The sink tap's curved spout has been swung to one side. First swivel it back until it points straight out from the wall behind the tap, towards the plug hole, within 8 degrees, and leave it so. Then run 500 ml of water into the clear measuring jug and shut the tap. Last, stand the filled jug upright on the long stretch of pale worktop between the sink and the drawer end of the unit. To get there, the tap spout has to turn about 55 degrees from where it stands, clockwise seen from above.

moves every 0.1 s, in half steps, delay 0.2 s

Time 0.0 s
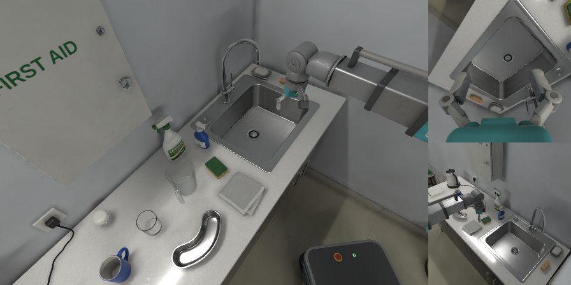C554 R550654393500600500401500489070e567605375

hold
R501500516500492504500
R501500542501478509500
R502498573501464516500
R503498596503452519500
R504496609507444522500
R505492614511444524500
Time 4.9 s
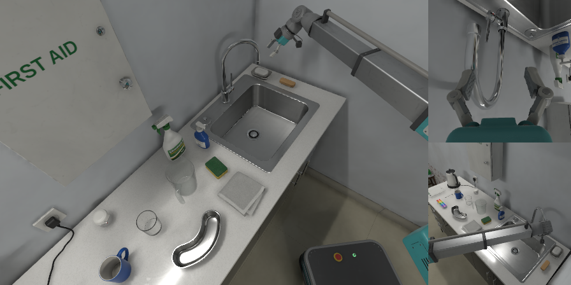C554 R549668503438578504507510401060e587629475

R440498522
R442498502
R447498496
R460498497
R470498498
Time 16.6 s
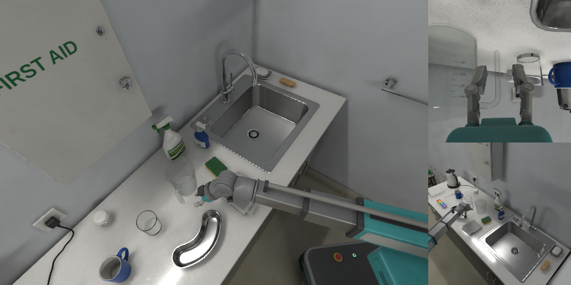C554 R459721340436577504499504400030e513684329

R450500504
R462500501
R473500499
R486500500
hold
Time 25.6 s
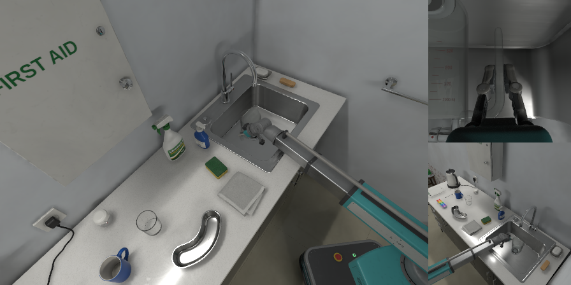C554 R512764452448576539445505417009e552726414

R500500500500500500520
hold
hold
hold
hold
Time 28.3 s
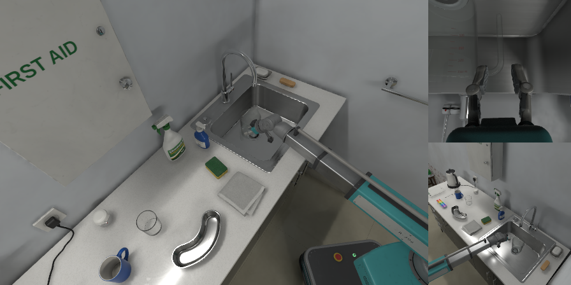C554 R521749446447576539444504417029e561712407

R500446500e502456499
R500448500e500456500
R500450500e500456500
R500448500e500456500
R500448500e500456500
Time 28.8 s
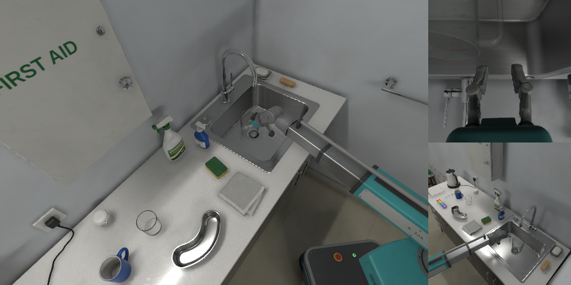C554 R521736446447575539444504417029e561699407

R500448500e500456500
R500448500e500456500
R500448500e500456500
R500450500e500456500
R500458500e497456502
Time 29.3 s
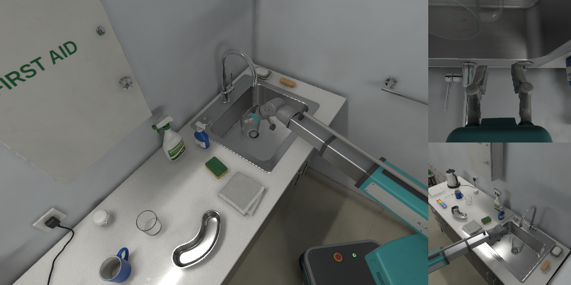C554 R521724446447576539444504417029e561687407

R500470500e497466502
R500484500e498482501
hold
hold
hold
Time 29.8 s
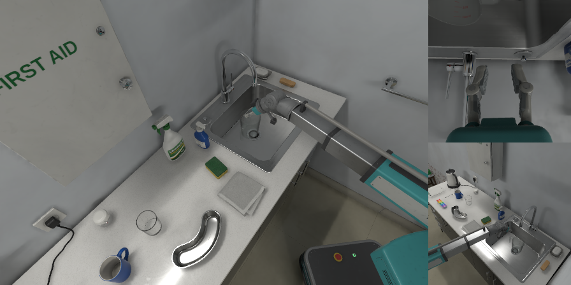C554 R521715446448577538444504417029e560677408

hold
R518498510490510507516
R537498521479522516500
R557496532470534524500
R568496539461540528500
R574496540455544529500
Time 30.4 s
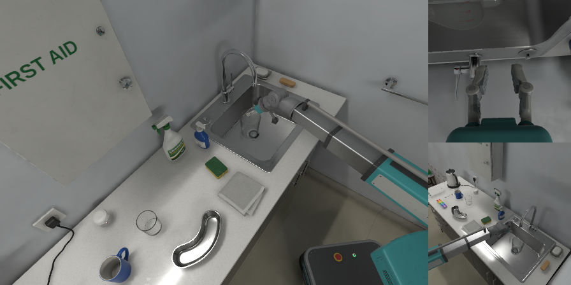C554 R525714448447577536438494422029e564677410

R572496544455544529500
R557496551454544528500
R541496559453544526500
R518498572451542524500
R500498581450542523500
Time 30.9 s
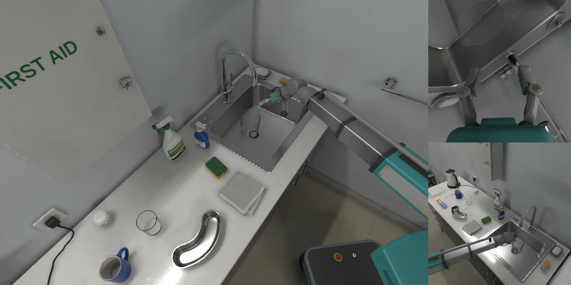C554 R543713460440575528421450463045e583677425

R492498586449542521500
R491496585450542518500
R492494584449542517500
R490494580446540516500
R470496572445540514500
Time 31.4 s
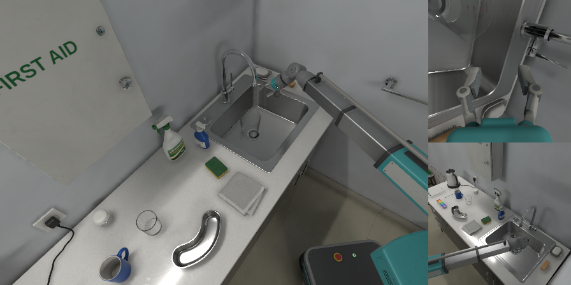C554 R544713482434573518431431524045e585677450

R449496561445540512500
R429496553444540510500
R422496548444540510500
R418496546443540508500
R418496543444538505500
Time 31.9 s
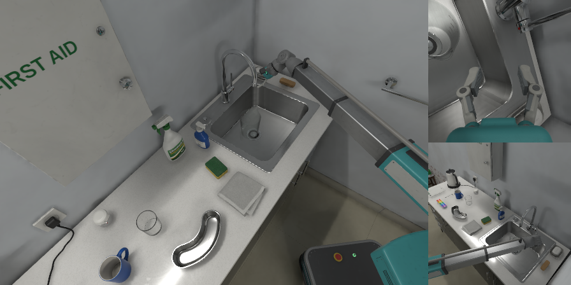C554 R533712501430571507459452577045e576677475

R422496538451534501500
R427496531461528502500
R433496517474518500500
R442496506488508500500
R452498500496502500500
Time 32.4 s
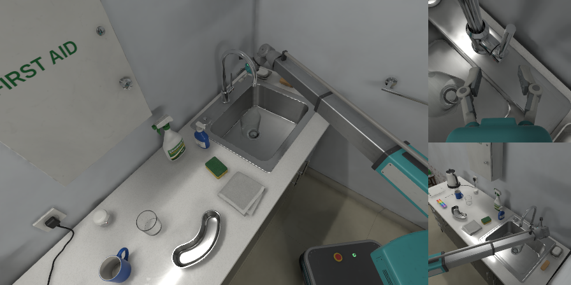C554 R511711512427569497490494599045e556677491

R465498497
R484498498
R497498499
hold
hold
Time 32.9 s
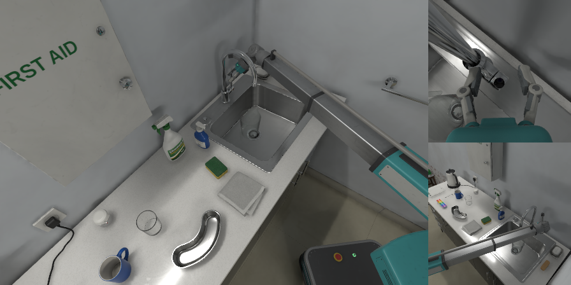C554 R500711513427568495494500600045e546677493

R506498501500500500460
R508498502500502500460
R506498501502502499460
R502498499502500499460
R506500494503496501464
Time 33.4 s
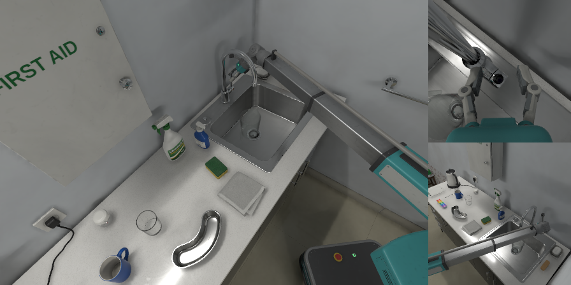C554 R501711513427568496494500600039e547677493

R514502489507494500500
R521502484511490498500
R524504478511488495500
R524506478515486493500
R525510476513484491500
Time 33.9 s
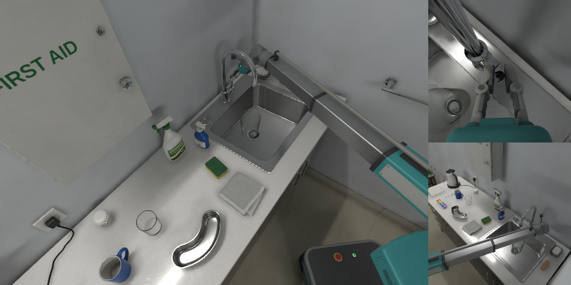C554 R504711511428569496489494599011e549677491

R525512476512484490500
R522512479508486490500
R515508483502492492500
R508506487497496495500
hold
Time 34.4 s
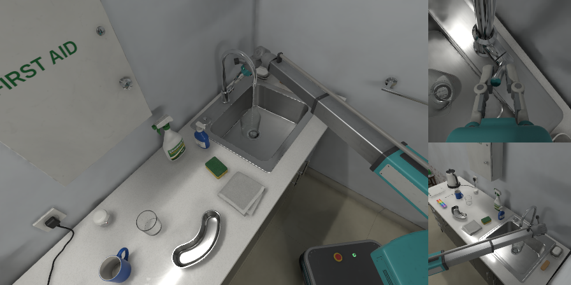C554 R509713508432573498477481596014e552677486

hold
hold
hold
hold
hold
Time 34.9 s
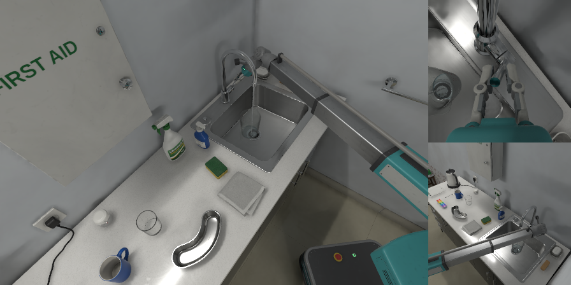C554 R509713507432573499477481595014e553677486

hold
hold
hold
hold
hold
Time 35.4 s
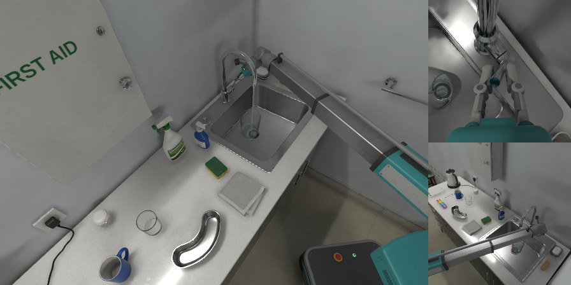C554 R509713507432573499477481595014e553677486

hold
hold
hold
hold
hold
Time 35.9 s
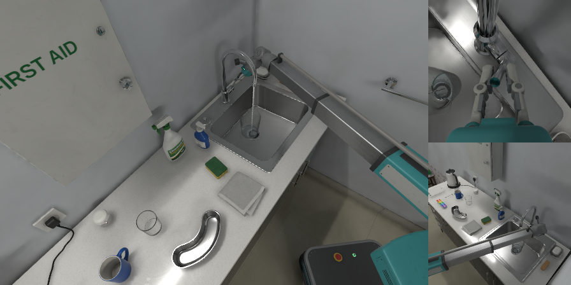C554 R509713507432573499477481595014e553677486

hold
hold
hold
hold
hold
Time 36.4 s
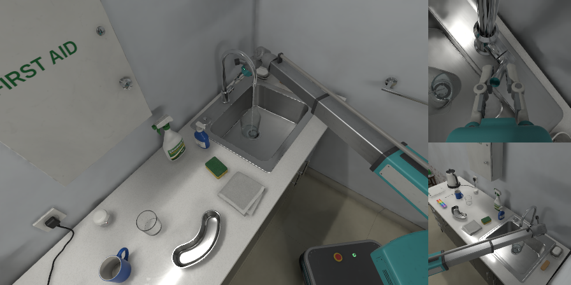C554 R509713507432573499477481595014e553677486

hold
hold
hold
hold
hold
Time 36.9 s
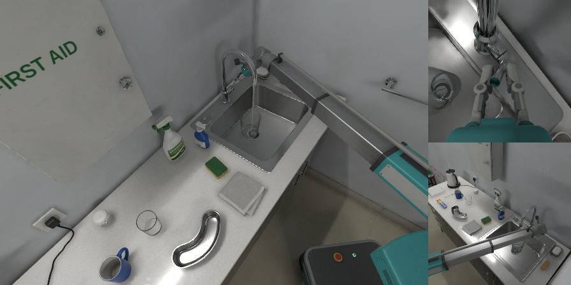C554 R509713507432573499477481595014e553677486

hold
hold
hold
hold
hold
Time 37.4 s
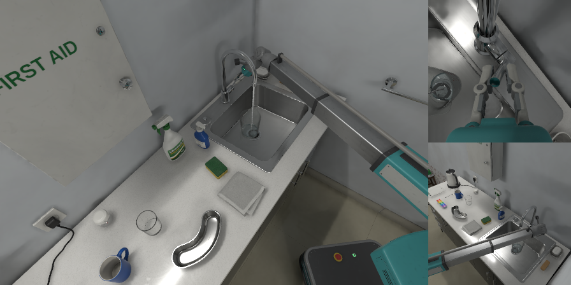C554 R509713507432573498477481595014e553677486

hold
hold
hold
hold
hold
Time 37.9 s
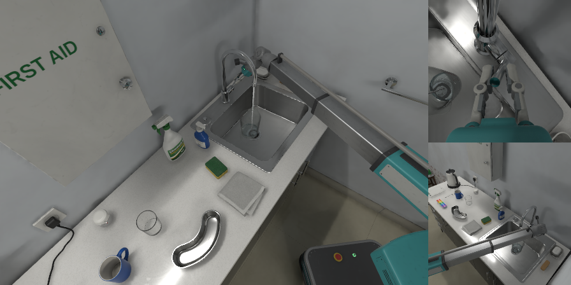C554 R509713507432573498477481595014e553677486

hold
hold
hold
hold
hold
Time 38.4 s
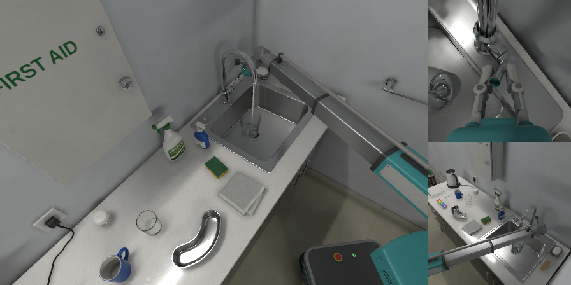C554 R509713507432573498477481595014e553677486

hold
hold
hold
hold
hold
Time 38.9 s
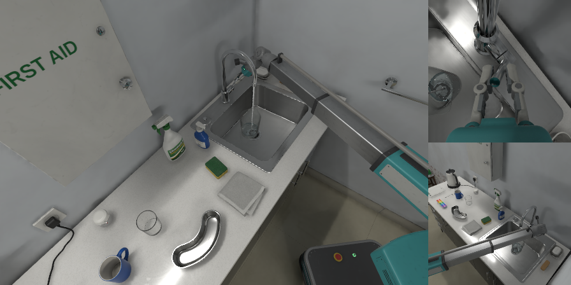C554 R509713507432573498477481595014e553677486

hold
hold
hold
hold
hold
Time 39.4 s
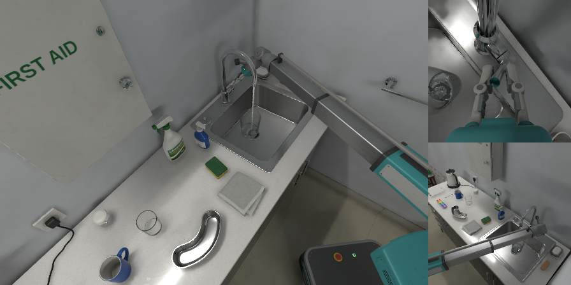C554 R509713507432573498477481595014e553677486

hold
hold
hold
hold
hold
